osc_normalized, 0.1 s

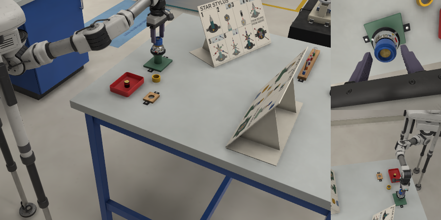R 836 -209 147, 1 1 -100, -97 -22 -1, 58. Base. Camera -259 -1387 978, 55 56 -62, 72 -70 1

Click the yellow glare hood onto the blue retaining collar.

[-0.053, -0.050, 0.069, -0.039, -0.022, 0.065, -0.05, 0.000, 0.000, 0.000]
